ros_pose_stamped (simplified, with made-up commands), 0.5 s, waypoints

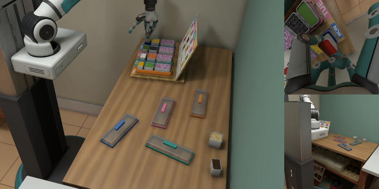R 377 607 109, -1 -2 -100, -15 99 -2, 38, tips 0 -48 146, 110 -36 130, 10 14 146, -9 14 146, 20 7 94. Base. Camera 810 -951 954, -22 74 -64, 95 30 2
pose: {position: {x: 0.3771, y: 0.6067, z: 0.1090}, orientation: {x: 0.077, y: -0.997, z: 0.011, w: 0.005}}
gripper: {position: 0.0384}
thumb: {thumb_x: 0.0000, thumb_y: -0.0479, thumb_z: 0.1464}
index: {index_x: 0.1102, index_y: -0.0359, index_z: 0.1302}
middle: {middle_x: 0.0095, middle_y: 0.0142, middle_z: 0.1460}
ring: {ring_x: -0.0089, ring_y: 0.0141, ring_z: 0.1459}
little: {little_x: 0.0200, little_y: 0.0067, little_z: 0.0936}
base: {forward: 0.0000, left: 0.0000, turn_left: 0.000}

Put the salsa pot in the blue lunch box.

pose: {position: {x: 0.3765, y: 0.6067, z: 0.0724}, orientation: {x: 0.077, y: -0.997, z: 0.010, w: 0.005}}
gripper: {position: 0.0233}
thumb: {thumb_x: 0.0000, thumb_y: -0.0345, thumb_z: 0.1429}
index: {index_x: 0.1123, index_y: -0.0368, index_z: 0.1284}
middle: {middle_x: 0.0048, middle_y: 0.0051, middle_z: 0.1407}
ring: {ring_x: -0.0043, ring_y: 0.0060, ring_z: 0.1410}
little: {little_x: 0.0200, little_y: 0.0068, little_z: 0.0933}
base: {forward: 0.0000, left: -0.0002, turn_left: 0.000}
